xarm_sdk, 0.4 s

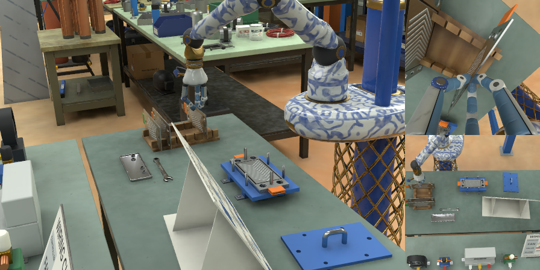R 497 -175 112, 1 0 -100, -100 -2 -1, 0, tips 0 -12 145, 4 2 146, -5 2 146. Base. Camera 1025 1493 703, -29 -88 -37, -94 33 -5
arm.set_servo_cartesian([496.9, -175.2, 111.5, -179.5, 0.0, -88.9])
arm.set_gripper_position(0)
arm.move_thumb(0.0, -11.5, 144.7)
arm.move_index(4.4, 1.7, 146.2)
arm.move_middle(-5.4, 1.8, 145.9)
base.move(0.0, 0.0, 0.0)

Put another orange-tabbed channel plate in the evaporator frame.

arm.set_servo_cartesian([496.3, -175.1, 179.1, -179.7, -0.2, -87.8])
arm.set_gripper_position(170)
arm.move_thumb(0.0, 9.0, 132.1)
arm.move_index(-26.1, -14.9, 119.3)
arm.move_middle(24.3, -14.1, 119.6)
